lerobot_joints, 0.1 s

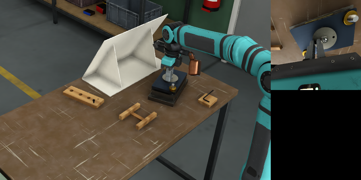R joints 25 -1 107 0 74 148, 581 -249 908, 0 -1 -100, 11 -99 1, 8. Camera -39 1036 1831, 43 -70 -58, -83 -56 6
{"j1.pos": 25.5, "j2.pos": -1.2, "j3.pos": 106.6, "j4.pos": -0.3, "j5.pos": 74.3, "j6.pos": 148.4, "grip.pos": 7}

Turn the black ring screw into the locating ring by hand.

{"j1.pos": 25.6, "j2.pos": -1.2, "j3.pos": 106.5, "j4.pos": 0.1, "j5.pos": 74.4, "j6.pos": 149.9, "grip.pos": 0}
